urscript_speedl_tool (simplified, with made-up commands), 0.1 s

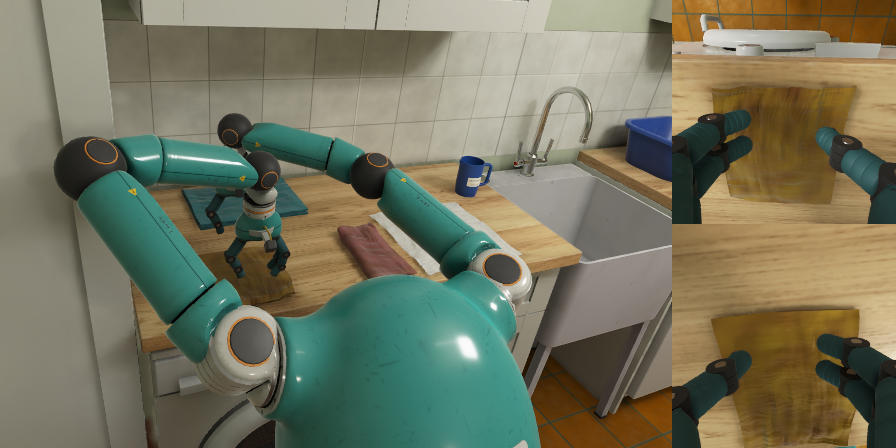R -167 649 1088, 0 100 5, 93 -2 37, 50, tips 0 -34 146, 12 33 147, -12 33 147. L -97 649 926, -1 99 12, -93 3 -37, 50, tips 0 34 145, 12 -33 147, -12 -33 147. Camera 738, 5 49 87, 99 -10 0

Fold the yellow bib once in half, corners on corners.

right: speedl(in_tool([-0.007, 0.001, 0.039, 0.00, 0.00, 0.00]), a=5)
right: rq_move(154)
right: set_thumb([0.000, 0.000, 0.000])
right: set_index([0.000, 0.000, 0.000])
right: set_middle([0.000, 0.000, 0.000])
left: speedl(in_tool([-0.019, -0.002, 0.042, 0.00, 0.00, 0.00]), a=5)
left: rq_move(153)
left: set_thumb([0.000, 0.000, 0.000])
left: set_index([0.000, 0.000, 0.000])
left: set_middle([0.000, 0.000, 0.000])
